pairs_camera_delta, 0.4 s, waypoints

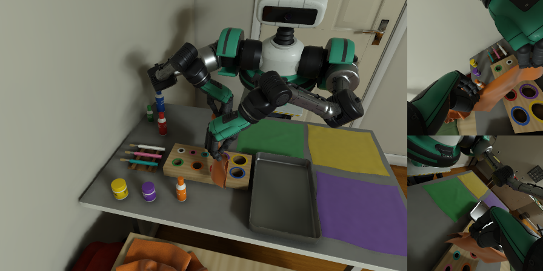R 49 -66 817, -1 79 62, 100 2 0, 0, tips 15 45 122, 22 52 126, 5 52 127, -12 43 119, -27 49 109. L 48 40 680, -1 78 62, 100 2 0, 0, tips 17 -48 121, 20 -61 125, 4 -56 126, -12 -52 122, -28 -55 109. Base. Camera 630, 1 -79 -61

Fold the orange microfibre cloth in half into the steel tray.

R: position x=+43 y=+16 z=-19 rotation rx=-0.4 ry=+3.4 rz=+2.8 thumb thumb_x=+5 thumb_y=+31 thumb_z=-19 index index_x=-4 index_y=-26 index_z=-13 middle middle_x=-1 middle_y=-14 middle_z=-8 ring ring_x=+0 ring_y=+0 ring_z=+0 little little_x=-1 little_y=+0 little_z=+0 | L: position x=+33 y=+17 z=-20 rotation rx=+0.0 ry=+3.9 rz=+3.1 thumb thumb_x=+3 thumb_y=-27 thumb_z=-16 index index_x=+0 index_y=+20 index_z=-8 middle middle_x=+1 middle_y=+12 middle_z=-6 ring ring_x=+0 ring_y=+0 ring_z=+0 little little_x=+0 little_y=+0 little_z=+0 | base forward=+0 left=+0 turn_left=+0.0
